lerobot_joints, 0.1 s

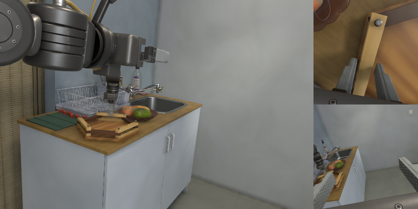R joints 98 70 -108 111 5 18 -93, 588 -252 1287, 52 85 -8, 85 -52 0, 110. L joints 80 58 -109 61 -63 8 -89, 505 600 912, 0 0 -100, -9 -100 0, 31. Torso joints 858. Base. Camera 568 -764 1311, 13 96 -24, 99 -11 9
{"right_j1.pos": 97.7, "right_j2.pos": 69.7, "right_j3.pos": -107.5, "right_j4.pos": 110.9, "right_j5.pos": 5.0, "right_j6.pos": 17.6, "right_j7.pos": -92.5, "right_grip.pos": 100, "left_j1.pos": 80.4, "left_j2.pos": 57.7, "left_j3.pos": -109.5, "left_j4.pos": 60.8, "left_j5.pos": -63.1, "left_j6.pos": 8.3, "left_j7.pos": -89.1, "left_grip.pos": 28, "t1.pos": 858.4, "forward.pos": 0.0, "left.pos": 0.0, "turn_left.pos": 0.0}

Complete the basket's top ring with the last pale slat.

{"right_j1.pos": 97.8, "right_j2.pos": 69.7, "right_j3.pos": -107.5, "right_j4.pos": 110.9, "right_j5.pos": 5.0, "right_j6.pos": 17.6, "right_j7.pos": -92.5, "right_grip.pos": 100, "left_j1.pos": 80.5, "left_j2.pos": 57.6, "left_j3.pos": -109.5, "left_j4.pos": 60.5, "left_j5.pos": -63.1, "left_j6.pos": 8.4, "left_j7.pos": -89.3, "left_grip.pos": 30, "t1.pos": 858.4, "forward.pos": 0.0, "left.pos": 0.0, "turn_left.pos": 0.0}
